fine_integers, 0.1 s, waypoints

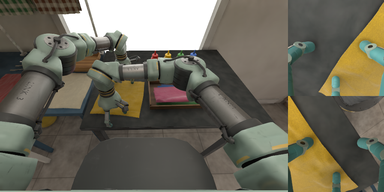R 395 144 17, -8 2 -100, -39 92 5, 91, tips 0 -54 147, 45 26 147, -47 29 147. L 661 117 17, 7 0 -100, -60 -80 -4, 92, tips 0 56 147, 44 -25 146, -48 -28 147. Base. Head 0 50. Camera 102 0 511, 64 0 -77, 0 -100 0
39460,14441,1685,6199,-30058,-518,9132,0,-5385,14662,4467,2612,14686,-4734,2876,14664,66055,11669,1652,-29565,9862,-1033,9246,0,5598,14663,4424,-2546,14639,-4794,-2827,14666,0,0,0,-13,8730

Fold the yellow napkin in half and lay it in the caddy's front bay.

39481,14487,1304,6179,-29940,-441,7141,0,-4485,14662,3467,2012,14686,-3734,2176,14664,66056,11869,1252,-29493,9833,-1102,7666,0,5798,14663,3324,-1946,14639,-3794,-2227,14666,44,74,0,-123,8703
